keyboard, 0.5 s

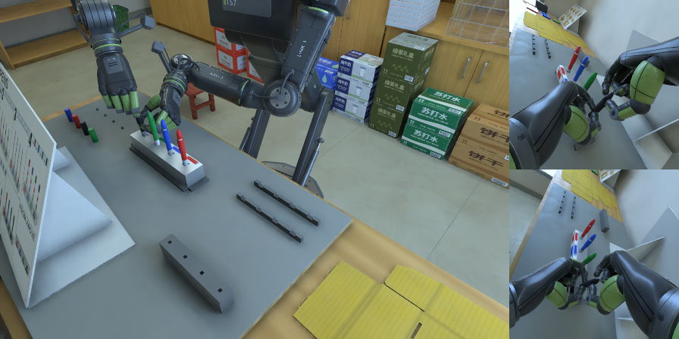R -296 421 692, 2 100 3, 38 2 -93, 8, tips 17 30 107, 18 63 108, 6 43 74, -10 40 66, -21 39 59. L -298 462 690, -74 39 -55, -60 0 80, 0, tips 18 -37 106, 19 -57 109, 7 -45 62, -11 -43 56, -22 -42 51. Base. Camera 1361, -2 66 75, 100 3 0

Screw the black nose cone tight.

R> d2 s1 k1 q28 l1
